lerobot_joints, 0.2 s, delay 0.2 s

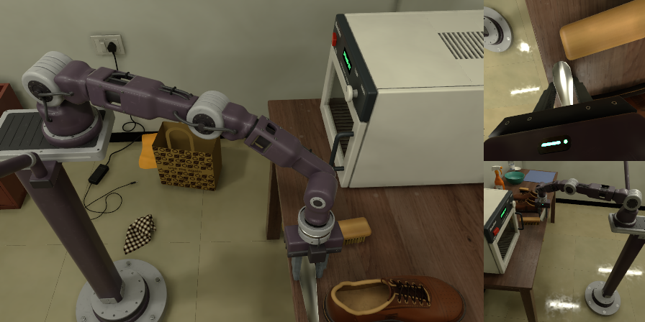R joints 19 88 -10 29 5 61 65, 625 -271 14, 1 -11 -99, 100 7 0, 41. Camera 468 -675 843, 2 67 -74, 100 -4 -1
{"j1.pos": 18.5, "j2.pos": 87.5, "j3.pos": -10.2, "j4.pos": 29.5, "j5.pos": 5.2, "j6.pos": 60.8, "j7.pos": 64.8, "grip.pos": 37}

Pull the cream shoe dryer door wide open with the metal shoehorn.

{"j1.pos": 17.8, "j2.pos": 79.9, "j3.pos": -11.2, "j4.pos": 35.5, "j5.pos": 6.1, "j6.pos": 62.4, "j7.pos": 63.8, "grip.pos": 28}
